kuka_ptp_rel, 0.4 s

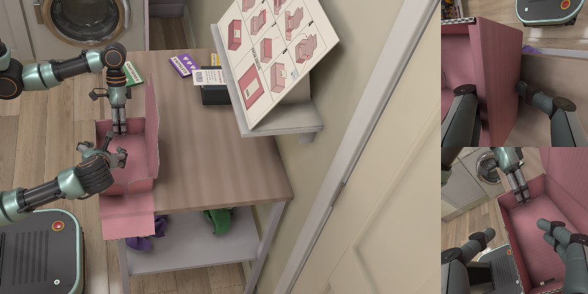R joints -9 5 121 59 -97 42, 368 -64 917, 6 80 -59, 92 -27 -27, 66, tips 0 -37 145, 12 40 146, -12 52 147. L joints 1 -8 105 20 -106 -85, 416 92 818, -1 -46 -89, 1 89 -46, 5, tips 0 9 141, 12 -14 145, -12 -13 146. Torso joints 734. Base. Camera 421 -941 1967, 20 62 -76, 98 -19 10

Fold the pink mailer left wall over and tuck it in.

R: PTP_REL {A1 -9.78, A2 28.93, A3 -2.48, A4 31.42, A5 26.48, A6 -17.18}
R: GRIP(82.9)
R: SET_middle({middle_x 0.0, middle_y -14.2, middle_z 0.0})
L: PTP_REL {A1 -0.24, A2 0.01, A3 0.54, A4 0.08, A5 -0.23, A6 0.05}
L: GRIP(21.6)
L: SET_thumb({thumb_x 0.0, thumb_y 11.4, thumb_z 2.6})
L: SET_index({index_x 0.0, index_y -8.0, index_z 0.5})
L: SET_middle({middle_x 0.0, middle_y -11.2, middle_z 0.4})
